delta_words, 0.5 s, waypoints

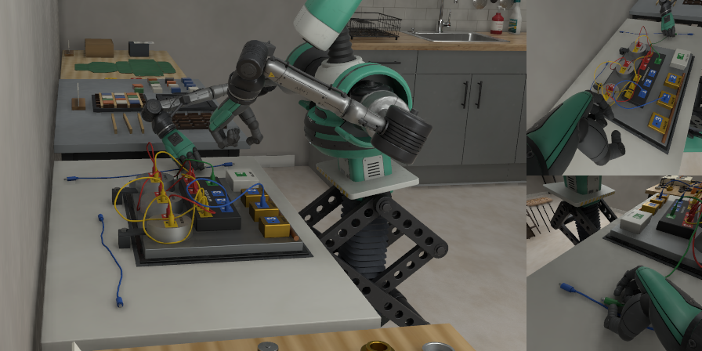R -166 675 2295, 44 84 31, 47 8 -88, 7, tips 17 31 106, 18 63 108, 7 43 74, -10 40 66, -21 39 60. L -24 419 1588, 37 90 23, 86 -25 -44, 12, tips 17 -28 106, 18 -66 107, 7 -44 74, -10 -40 66, -21 -39 60. Base. Camera 680, 1 29 96, 100 -4 0

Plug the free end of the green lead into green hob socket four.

R left 1 down 5 open 1t500500500i500500500m500500500r500500500l500500500 L right 0 open 1t500501500i500499500m500500500r500500500l500500500 B500500500
